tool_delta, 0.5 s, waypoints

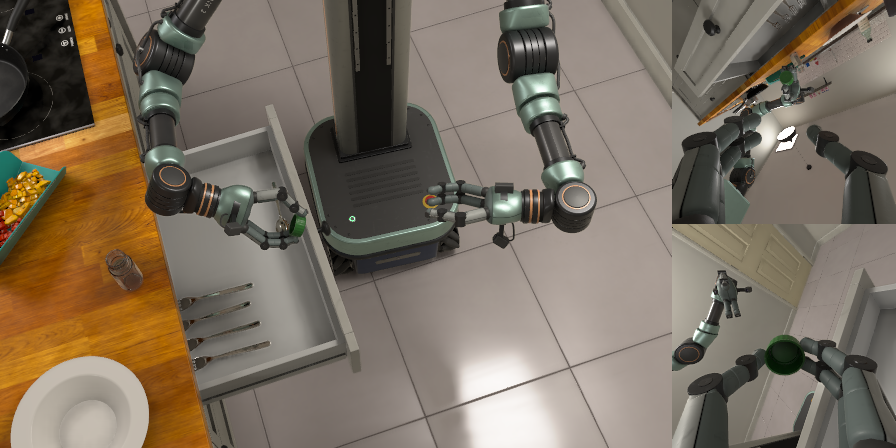R -146 1257 649, 90 42 -10, -40 74 -53, 34, tips 0 -26 145, 12 25 147, -12 24 146. L 108 1207 654, -99 7 9, -12 -57 -81, 50, tips 0 34 146, 12 -33 147, -12 -33 147. Camera 2265, -5 89 46, 100 6 0

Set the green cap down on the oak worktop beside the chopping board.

R450577356446467531485t500510497i500491498m500493498 L500500500500500500501t500500500i500500500m500500500
